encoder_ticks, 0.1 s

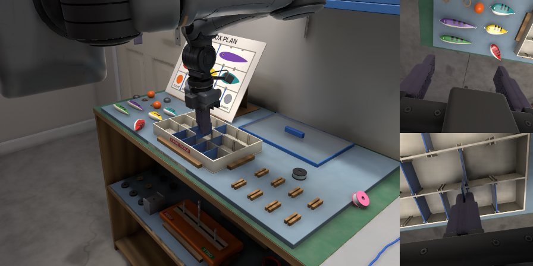R joints 93 14 -110 110 -72 -9 4, 392 -34 97, 9 0 -100, 1 -100 1, 1. L joints -23 126 24 124 -68 25 143, 390 367 290, 0 0 -100, 0 -100 0, 94. Torso joints 569. Base. Camera -153 -692 510, 56 70 -45, 78 -62 1
3105,2208,797,3300,1234,1948,2097,1,1787,3480,2323,3455,1275,2330,3679,94,569,0,0,2048

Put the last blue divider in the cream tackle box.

3121,2098,783,3246,1254,1971,2154,0,1787,3479,2323,3455,1274,2331,3678,94,567,0,0,2048
